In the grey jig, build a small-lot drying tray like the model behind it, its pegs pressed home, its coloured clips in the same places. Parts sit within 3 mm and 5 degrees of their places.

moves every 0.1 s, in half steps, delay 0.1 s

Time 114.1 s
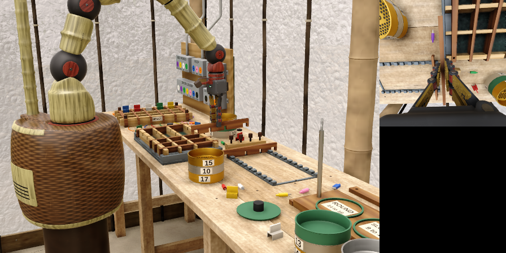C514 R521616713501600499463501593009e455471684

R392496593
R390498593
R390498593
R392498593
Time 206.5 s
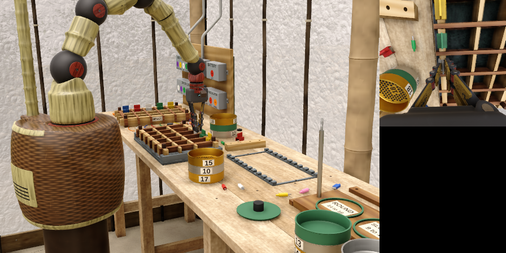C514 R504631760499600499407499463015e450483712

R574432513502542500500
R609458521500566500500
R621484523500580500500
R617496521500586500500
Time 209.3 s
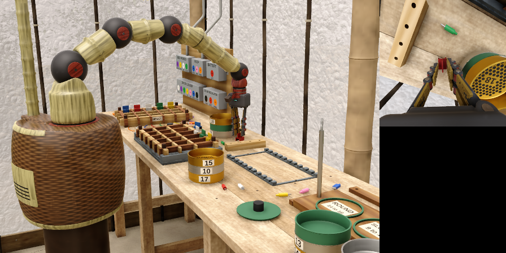C514 R553643770500600500426500567021e477521718

hold
hold
hold
hold
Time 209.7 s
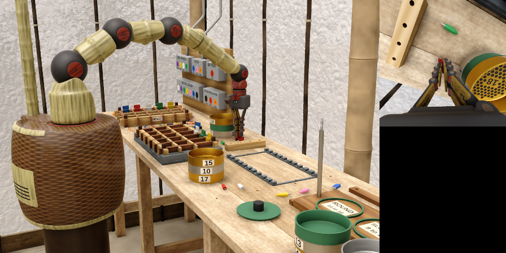C514 R553644770500600500426500567003e477521718

hold
hold
R498494498
hold
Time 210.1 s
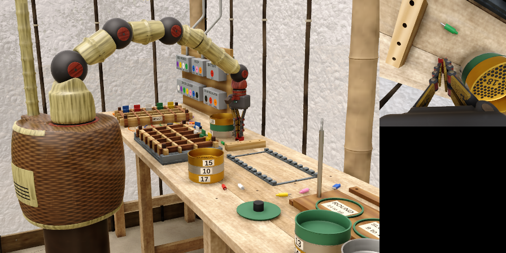C514 R553644770500600500426500567003e477521718

hold
R496496498
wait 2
R498464498
R498428498
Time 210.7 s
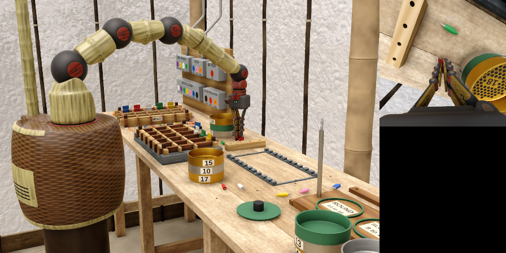C514 R553644770500600500426500567003e477521718

R498388500
R490378498498498500500
R472384503498490500500
R446406506498478502500
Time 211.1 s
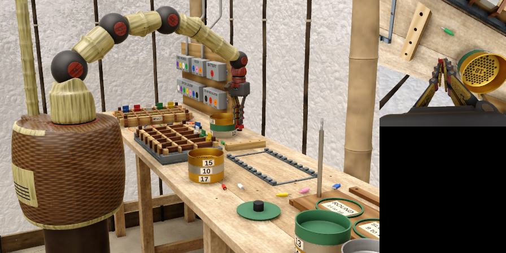C514 R553626770501600501425500567003e474509716

R409444510500456502500
R385474511500436502500
R373494513498424500500
R377498513498420500500
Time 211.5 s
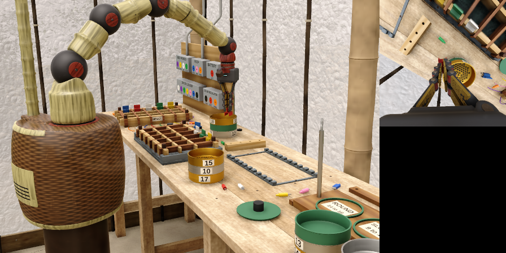C514 R534613772500600501407500537003e459489715

R377500513498418502500
R377506513498418502500
R383518511500430502500
R393534509500444502500
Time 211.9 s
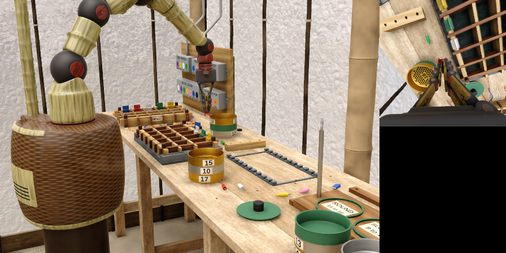C514 R513614774501600500401501489003e450482715

R430550505500468502500
R468552503500486502500
R494536498
R502512498502500500500
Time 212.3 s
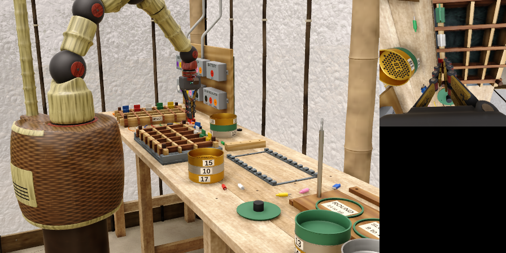C514 R497623776500600499407500463003e445483719

hold
hold
hold
hold
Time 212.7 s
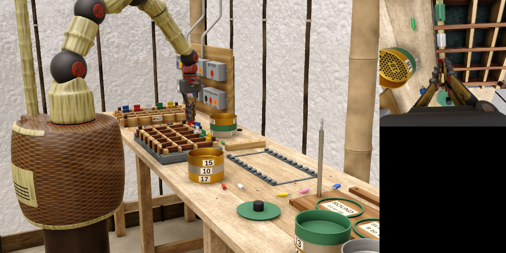C514 R497625776500600500407500463003e445483719

hold
R504498496
hold
hold
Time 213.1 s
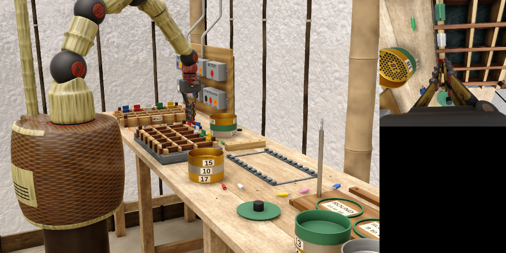C514 R498625776500600500407500463003e445483719

hold
R500504496
R500512496500500502500
R500518496
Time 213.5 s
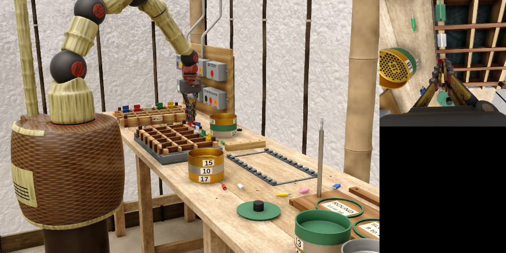C514 R498626776500600500407500463003e445484719

R500522496
R500526496500500500500
R498528496
R498518498
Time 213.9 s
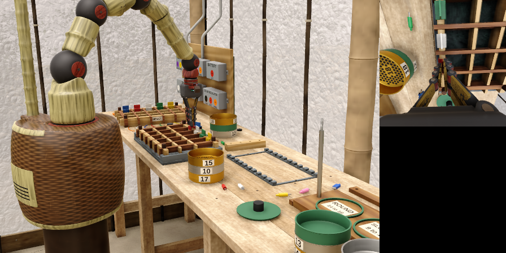C514 R498631776499600499407499463003e447487720

hold
hold
R500502496500500500510
R500502496500500500509
hold
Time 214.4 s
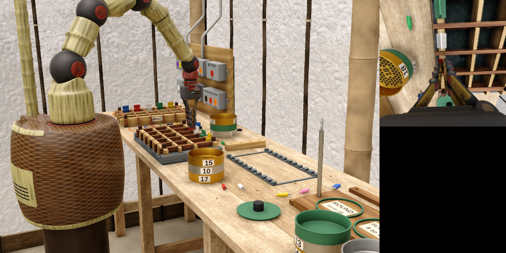C514 R498632776499600500407499462003e448488721

hold
hold
hold
hold
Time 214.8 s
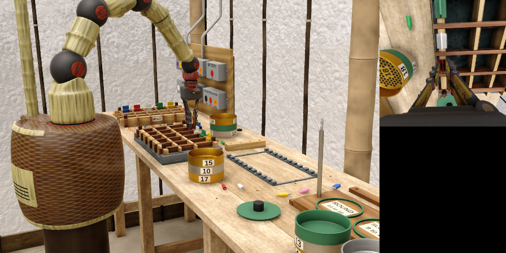C514 R498633776499600499407499463015e448489721

hold
R498480498
R500446502
R505426528500494500509
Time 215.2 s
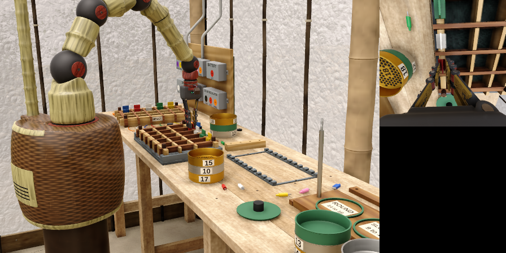C514 R498629776499600499407499463015e447486720

R509434570500484500500
R513462609500472500500
R519484629500462500500
R518496631500458500500
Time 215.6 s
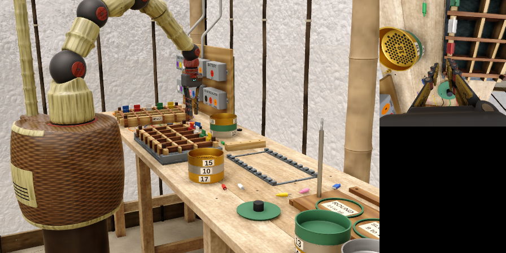C514 R500620791499600499413499450024e446487725

R518498631502456500500
R517506625504460498500
R515524615504468498500
R510544589502478498500
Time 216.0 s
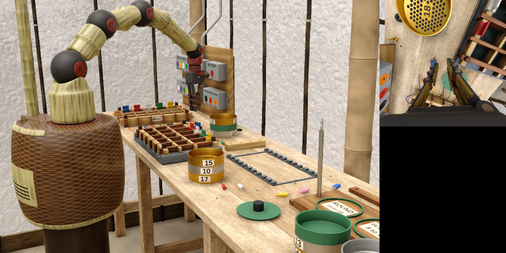C514 R504623821499600499432499426024e449510742

R508560548502488498500
R503550516
R502524498
R500498494504500500500
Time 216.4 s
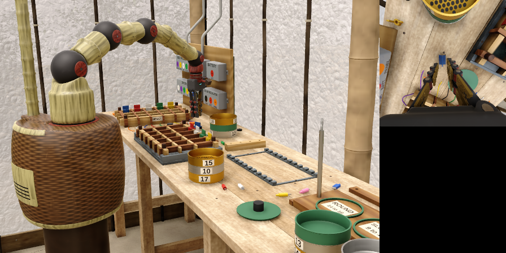C514 R505633828500600499436499423024e450522747

R498494494
hold
hold
hold
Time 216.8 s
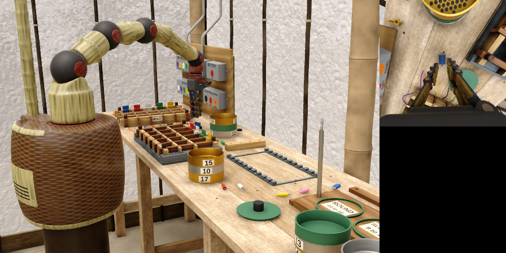C514 R505632828500600500437500423024e450522747

hold
R498496494
hold
R498496496
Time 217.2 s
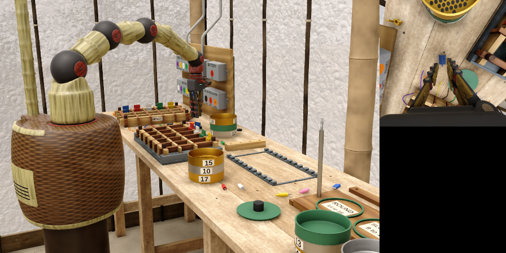C514 R505633828500600500436500423024e450521747

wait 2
R500512498500504500500
R500530498500508500500
R500544496
R500542498500502500476
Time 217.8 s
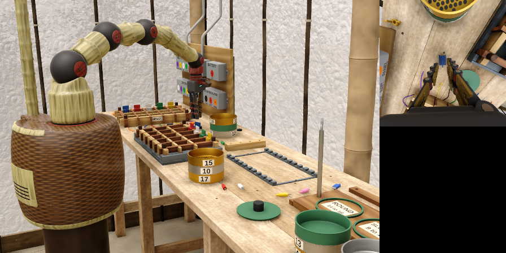C514 R505635828499600500434499424024e450524747

R500532496
R498524496
R500510496502500498500
hold
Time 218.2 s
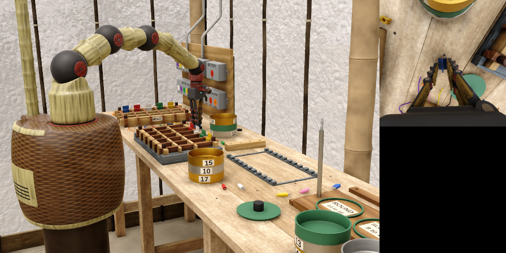C514 R505643828499600499434499425023e451530748

hold
hold
hold
R498462496
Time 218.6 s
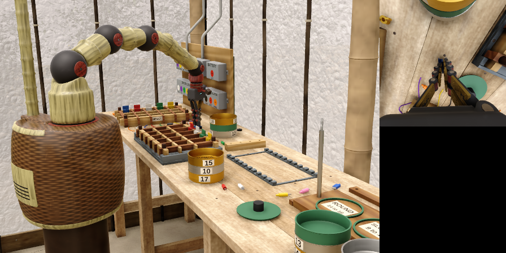C514 R505644828500600500434500425003e451530748

R498426494
R498386494500502500500
R493378482500504502500
R484396457500512500500
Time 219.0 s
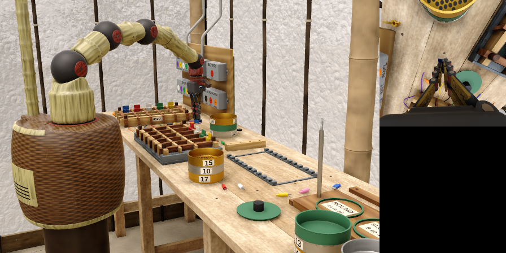C514 R505629828500600500433500426003e449516745

R475424429500520500500
R464456402498532502500
R459474388500544502500
R457500378498548502500
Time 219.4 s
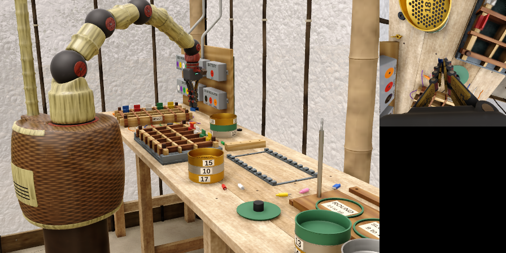C514 R501616816501600501424501435003e446499737

R457516380498546502500
R466534408498532502500
R480550447498518502500
R493544478
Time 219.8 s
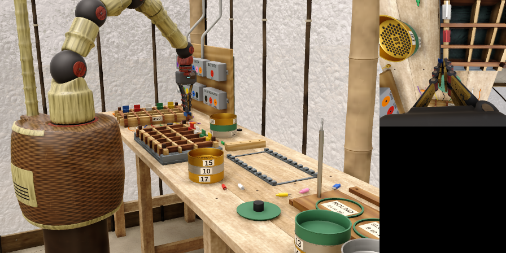C514 R492619794500600501408501460003e441485726

R500524494
hold
hold
R498492494
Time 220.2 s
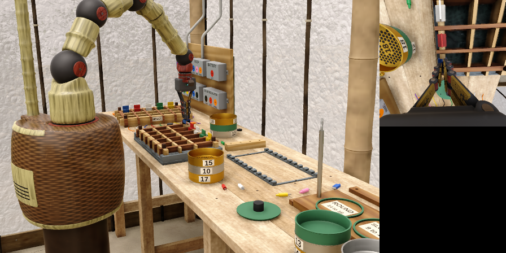C514 R492626791499600499407499463003e442488727

hold
hold
R500502498
R500508498
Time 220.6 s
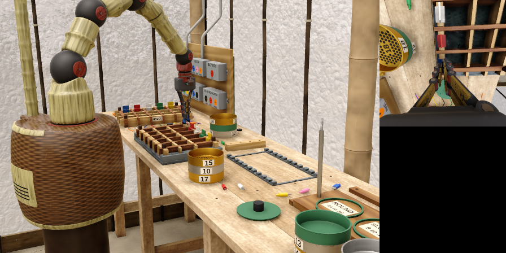C514 R491625791500600500407499463003e442488727

R500514496
R500518496
R500524496
R500530496
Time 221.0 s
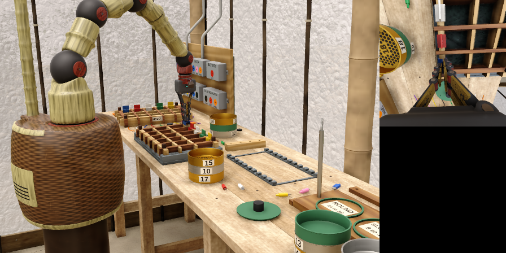C514 R492628791500600500407499462003e443489728

R498524496
hold
hold
R498504498500500500510
